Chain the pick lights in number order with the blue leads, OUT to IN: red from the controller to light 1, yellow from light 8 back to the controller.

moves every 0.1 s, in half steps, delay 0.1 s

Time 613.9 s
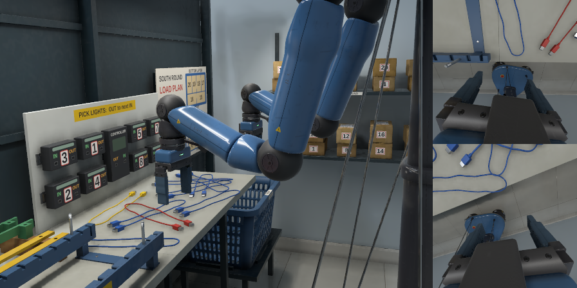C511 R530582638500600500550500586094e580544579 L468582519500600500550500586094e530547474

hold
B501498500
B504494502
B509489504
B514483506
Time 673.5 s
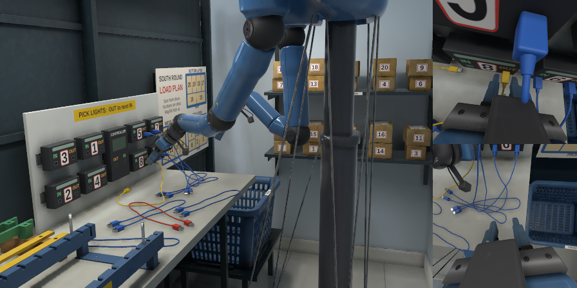C511 R498576704450586504509500600034e575564650 L426597692437574523535500594026e502541610

L508488495500500500504
L524466482
L520464458501506502500
L499486432501516502500
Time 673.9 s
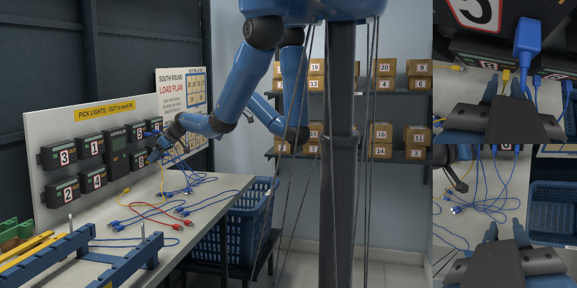C511 R498576705450586504509500600034e575564650 L429593690437574524536500593030e505547603

L479506413502520503500
L469514408504522502500
L468518411504522502500
L469518413502522503500
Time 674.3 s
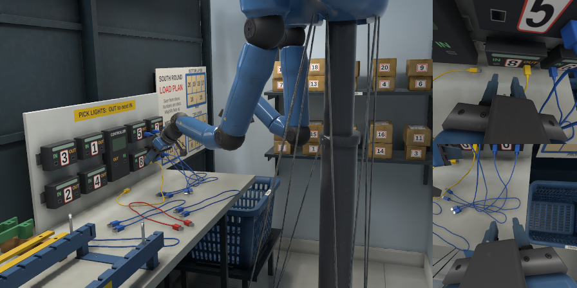C511 R498576704450586504509500600034e575564650 L426593673440572534548499588030e508555589

L471516414502522503500
L471514414502520503500
L471518411502520503500
L471522411502522503500
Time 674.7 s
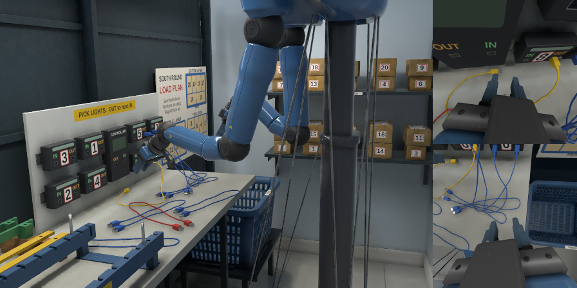C511 R498576704450586504509500600034e575564650 L418598652445570546563499577030e512561572

L471526414502522506500
L473534418501522504500
L471542438502520503500
L465544472502514503500
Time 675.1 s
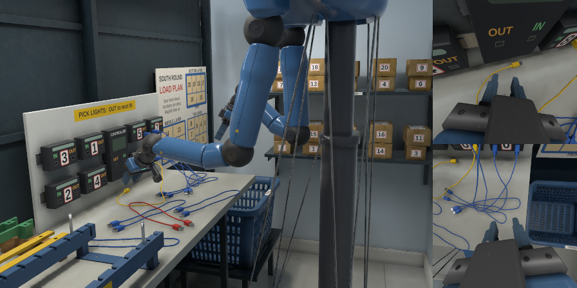C511 R498576704450586504509500600034e575564650 L413603635451568555574499567030e512562566

L466538498501508502500
L475526514
L486514516
L493506512
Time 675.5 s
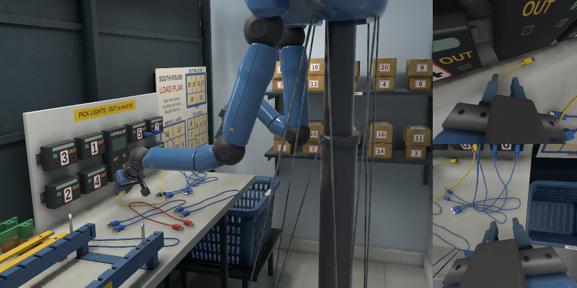C511 R498576704450586504509500600034e575564650 L405612633454567559579499562030e504560568

L496502505
L498500501
hold
hold
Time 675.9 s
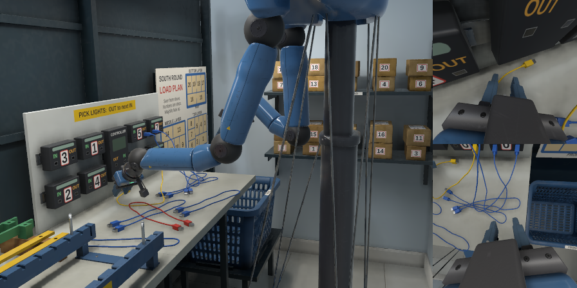C511 R498576704450586504509500600034e575564650 L404612634454567559579499562030e504559568

hold
hold
L488508518
L476516532
L478518529
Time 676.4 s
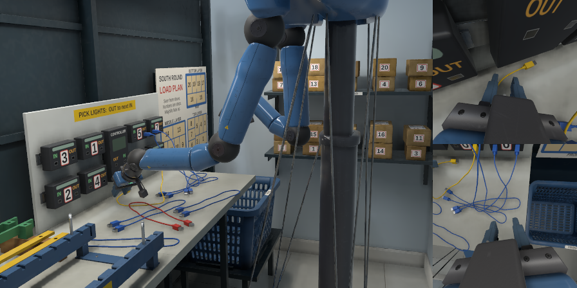C511 R498576704450586504509500600034e575564650 L402614638454567559579499562030e499558571

L488518518
L495510508
hold
hold
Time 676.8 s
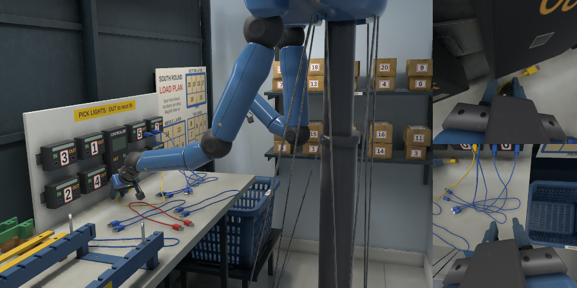C511 R498576704450586504509500600034e575564650 L400617640454567559579499562030e497556573

L500498500500500500470
hold
hold
hold
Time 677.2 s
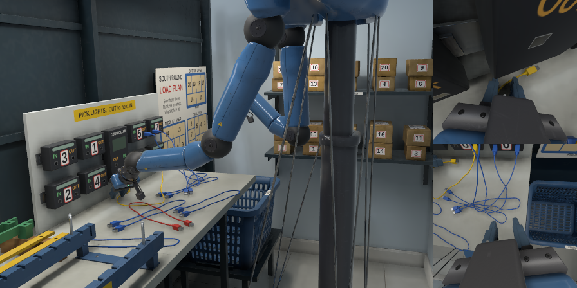C511 R498576704450586504509500600034e575564650 L400617640454567559579499562013e497556573

hold
hold
hold
hold
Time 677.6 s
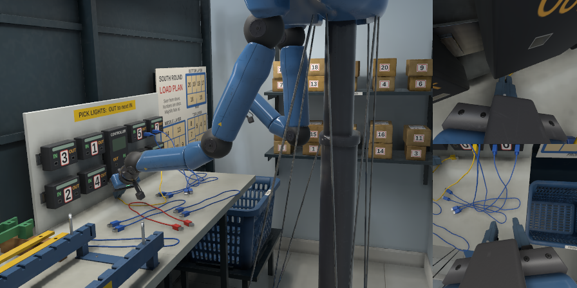C511 R498576704450586504509500600034e575564650 L400617640454567559579499562003e496556573

L521496489
L543494474
L553496468
L552496466
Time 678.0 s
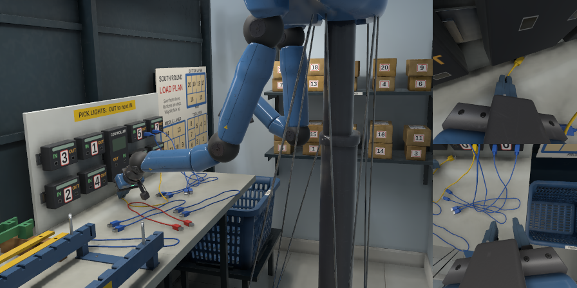C511 R498576704450586504509500600034e575564650 L407616636454567559579499562003e505560568

L552498466
L550502467
L544504472
L534502478500502500531
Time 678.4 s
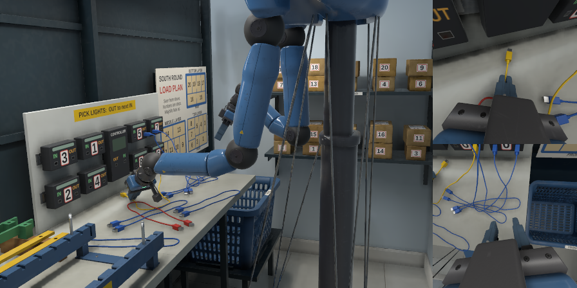C511 R498576704450586504509500600034e575564650 L417616629454567559579499562003e515563563

L520500487
hold
hold
hold
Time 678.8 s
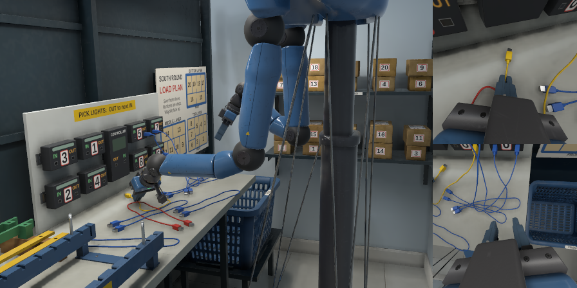C511 R498576704450586504509500600034e575564650 L421616627455567559579500561006e520564561

hold
L500500500
hold
L500496500
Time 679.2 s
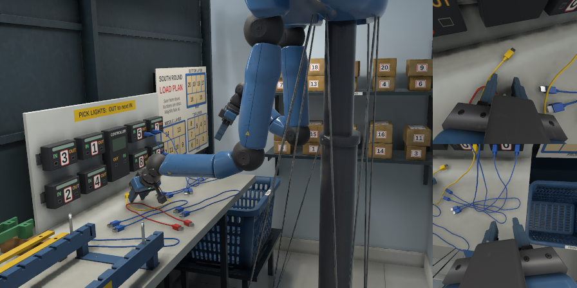C511 R498576704450586504509500600034e575564650 L421616627455567559579499561034e520564561

L499476506496502498500
L497456514495504496500
L494462528491508494500
L492478536486512490500
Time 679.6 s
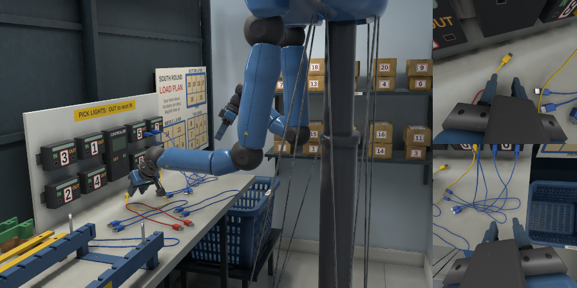C511 R498576704450586504509500600034e575564650 L420609630459570558581500558034e517563563

L493490533487510492500
L495494522492506495500
L499498513495506496500
L500496507
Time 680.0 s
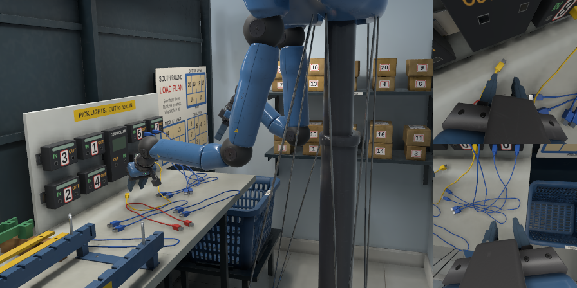C511 R498576704450586504509500600034e575564650 L419608635465576555584500554034e512562566

L499498503
hold
hold
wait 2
L481506500500512500504
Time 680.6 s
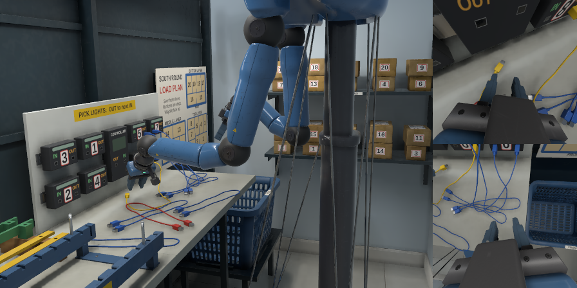C511 R498576704450586504509500600034e575564650 L419608636466576555585500553034e510561567

L462514503500524500500
L460526516500520500500
L470536527499512498500
L481530526
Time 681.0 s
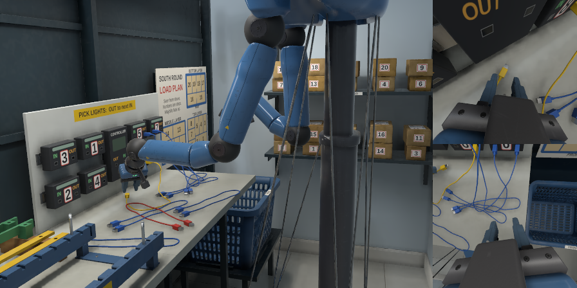C511 R498576704450586504509500600034e575564650 L412613638474577559591499541038e498557571

L491520520
L498510511
hold
hold
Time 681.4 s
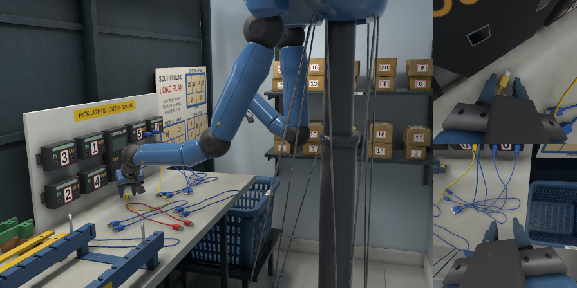C511 R498576704450586504509500600034e575564650 L410616642475577559592499540038e495555573

L501500497500500500462
hold
hold
hold
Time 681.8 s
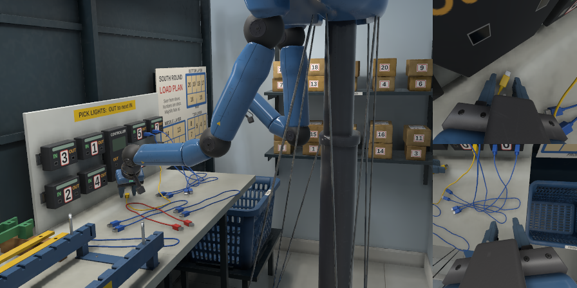C511 R498576704450586504509500600034e575564650 L410616642475577559592499540027e496555573

hold
hold
hold
hold
L507466496500494500500
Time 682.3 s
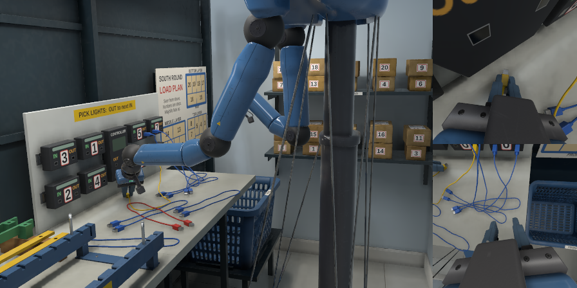C511 R498576704450586504509500600034e575564650 L410616642475577559592499540015e496555573

L515434490500486500500
L522432497500476500500
L524446508500468500500
L523456514500464500500
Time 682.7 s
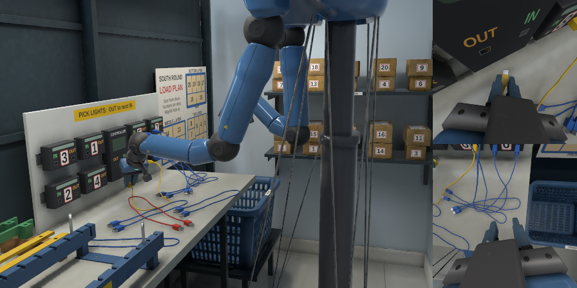C511 R498576704450586504509500600034e575564650 L414603641465577553583499555015e504559571

L521464517500464500500
L521466517500462500500
L521466515500462500500
L521466515500462500500
